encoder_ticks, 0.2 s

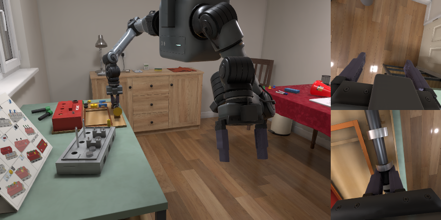R joints 77 98 -120 119 -50 -18 25, 211 -487 62, -1 0 -100, -98 20 1, 19. L joints -25 17 41 134 46 -107 9, 220 596 228, 16 41 -90, 98 -19 9, 94. Torso joints 577. Base. Camera 634 980 511, -45 -84 -31, -88 47 1
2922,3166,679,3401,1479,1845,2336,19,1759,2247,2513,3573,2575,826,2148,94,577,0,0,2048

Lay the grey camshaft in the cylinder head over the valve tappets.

2942,3173,735,3465,1394,1841,2414,0,1759,2247,2511,3573,2575,827,2150,94,578,0,0,2048
